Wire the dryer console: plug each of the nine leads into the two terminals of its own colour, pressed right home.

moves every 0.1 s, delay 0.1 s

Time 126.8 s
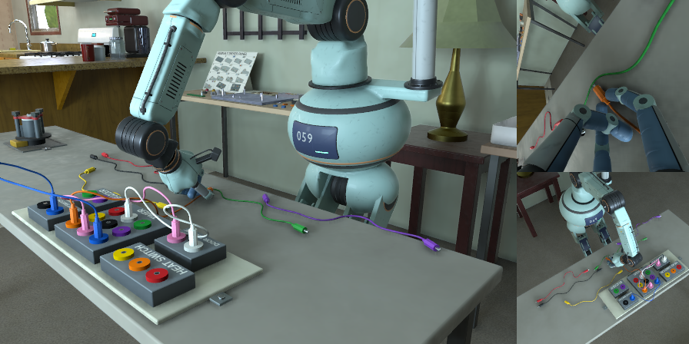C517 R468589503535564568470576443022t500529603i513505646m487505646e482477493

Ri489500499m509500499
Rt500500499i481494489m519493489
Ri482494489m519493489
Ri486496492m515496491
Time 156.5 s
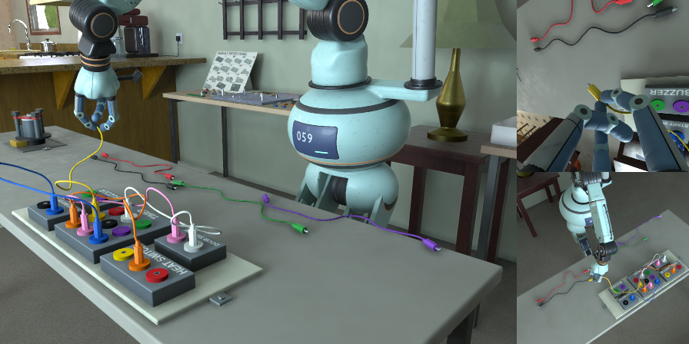C517 R412550509482594529501529404015t500529602i508500643m491501644e486434519

R541495470484505501500
R542497469484506501500
R542498470485506501500
R542498469485506501500
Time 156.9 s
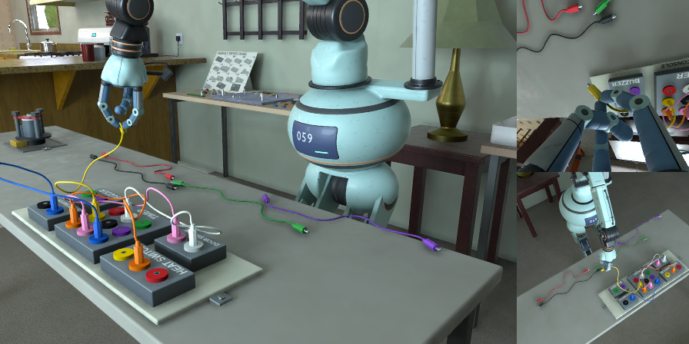C517 R430547495481598507494506400015t500529602i508500643m491501644e497423520

R541498470485507501500
R541498470486508501500
R541498468486508501500
R539498466486507501500
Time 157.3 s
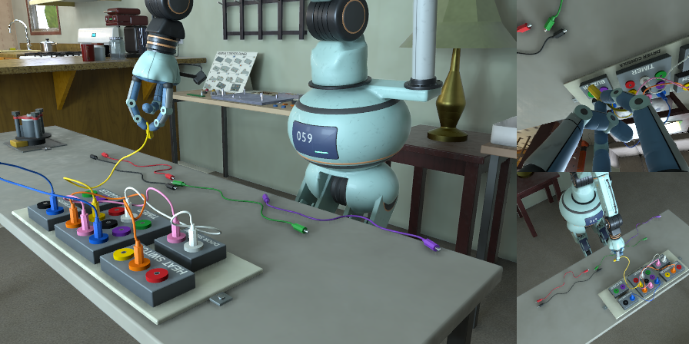C517 R448546481477597489483485403015t500529602i508500643m491501644e507417519

R536498463486508501500
R529499459486508501500
R522499454485508501500
R514500450485509501500
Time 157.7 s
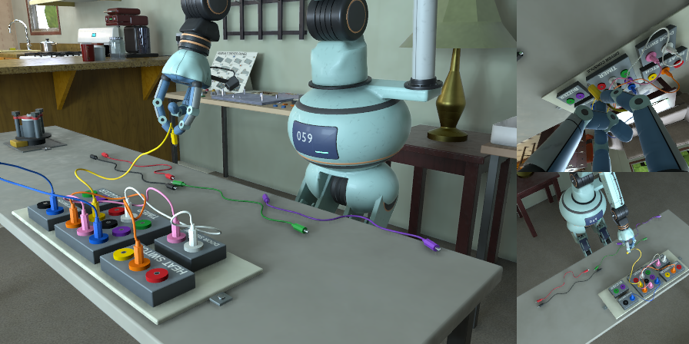C517 R461545464473592472472464411015t500529602i508500643m491501644e513415515

R506500448486509501500
R499500446486510501500
R493502446486510502500
R489507448487510502500
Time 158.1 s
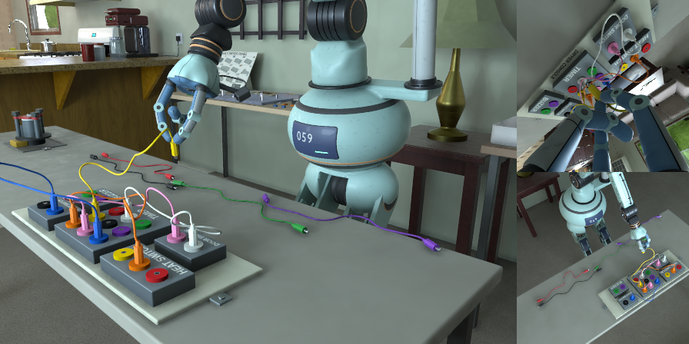C517 R462545442466584458461446425015t500529602i508500643m491501644e512421506

R487512450487510502500
R485520454488511503500
R484528459489511503500
R483535467491509503500
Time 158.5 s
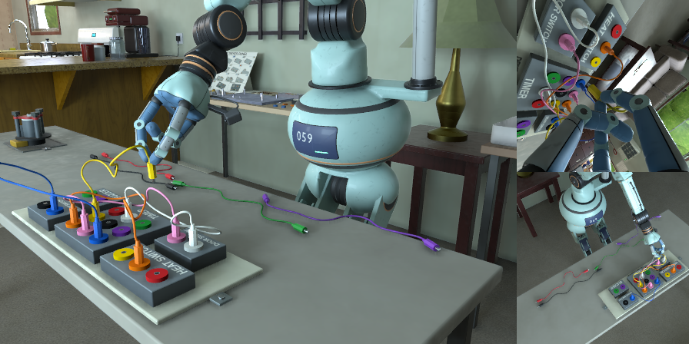C517 R456551421455574450452433443015t500529602i508500643m491501644e509435493

R484538475494507502500
R486535482496505501500
R490528488498502501500
R494516494
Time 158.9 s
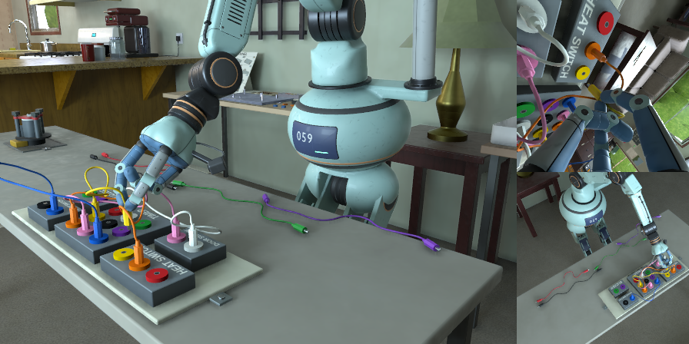C517 R449566411449569449449428454015t500529602i508500643m491501644e505451484

hold
hold
hold
hold
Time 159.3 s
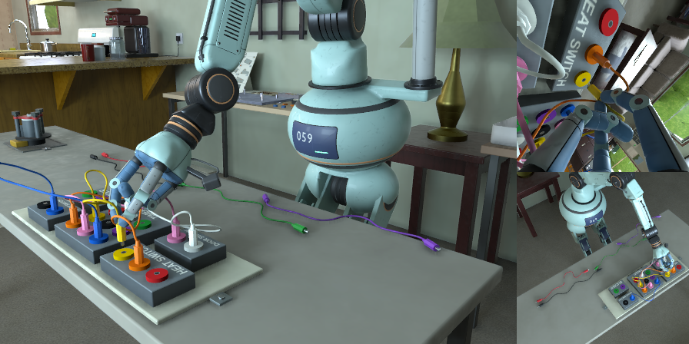C517 R448568410449569449449427454015t500529602i508500643m491501644e504452484

hold
hold
R500504501
R501507501501499501500
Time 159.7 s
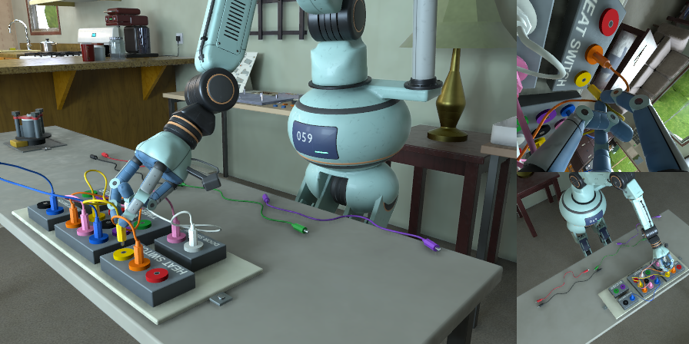C517 R449569411449569449449427453015t500529602i508500643m491501644e504453484

R501507501
R500506500
R500506500
R500506500
